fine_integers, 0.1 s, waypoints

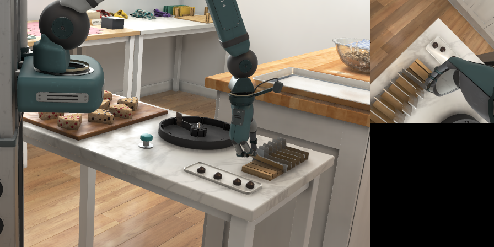R 545 -28 57, 52 40 -76, -53 -54 -65, 0, tips 15 40 123, 23 54 125, 6 54 124. Base. Camera 56 -1306 534, 22 93 -30, 98 -21 8
54546,-2805,5705,-22789,9807,-4567,0,1528,3977,12341,2318,5450,12471,577,5377,12426,0,0,0

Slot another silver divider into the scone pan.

54438,-2889,6093,-22848,9853,-4487,73,1601,4590,12162,2283,5176,12457,654,5295,12419,113,0,0
